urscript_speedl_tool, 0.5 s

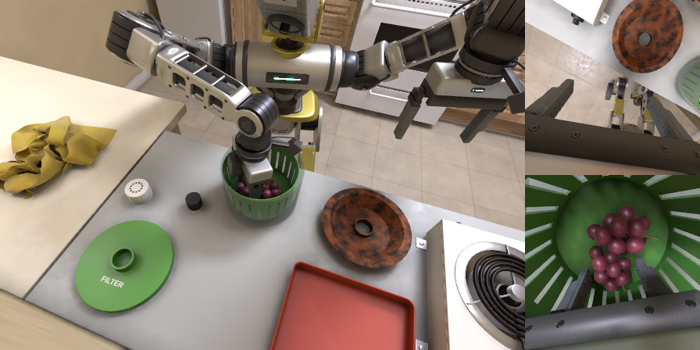R -23 517 359, -10 99 -3, 36 0 -93, 65. L 315 336 360, 0 100 0, -100 0 6, 110. Base. Camera 1415, 2 79 61, 100 -2 0

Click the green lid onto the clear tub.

speedl(in_tool([-0.030, -0.002, -0.186, 0.00, 0.00, 0.00]), a=5) # right
rq_move(103) # right
speedl(in_tool([0.000, 0.000, 0.000, 0.00, 0.00, 0.00]), a=5) # left
rq_move(0) # left
set_base([0.000, 0.000, 0.000])
